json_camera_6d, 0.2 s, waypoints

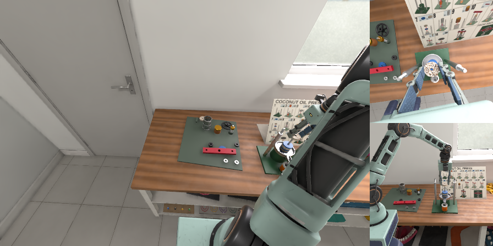R 545 52 681, 0 57 82, 100 -2 1, 44. Base. Camera 737, 0 -70 -71
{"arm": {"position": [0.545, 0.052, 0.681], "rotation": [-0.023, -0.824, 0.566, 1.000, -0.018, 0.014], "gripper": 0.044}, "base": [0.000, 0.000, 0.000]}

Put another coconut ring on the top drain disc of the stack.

{"arm": {"position": [0.545, 0.057, 0.686], "rotation": [-0.014, -0.824, 0.567, 1.000, -0.012, 0.008], "gripper": 0.042}, "base": [0.000, 0.000, 0.000]}
